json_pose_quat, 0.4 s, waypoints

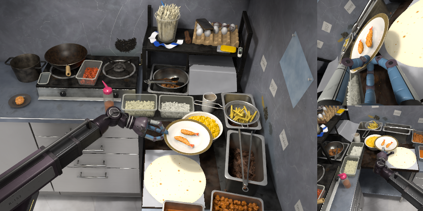R 668 453 117, 94 -10 -32, -33 -9 -94, 0, tips 0 -8 145, 3 6 144, -7 5 144. Camera 620 -481 1104, 1 75 -66, 100 1 3
{"arm": {"position": [0.668, 0.453, 0.117], "rotation": [0.364, -0.581, 0.567, -0.458], "gripper": 0.000, "thumb": [0.000, -0.008, 0.145], "index": [0.003, 0.006, 0.144], "middle": [-0.007, 0.005, 0.144]}}

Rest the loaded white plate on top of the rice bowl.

{"arm": {"position": [0.672, 0.459, 0.119], "rotation": [0.367, -0.581, 0.564, -0.459], "gripper": 0.034, "thumb": [0.000, 0.020, 0.125], "index": [-0.026, -0.015, 0.113], "middle": [0.023, -0.013, 0.116]}}
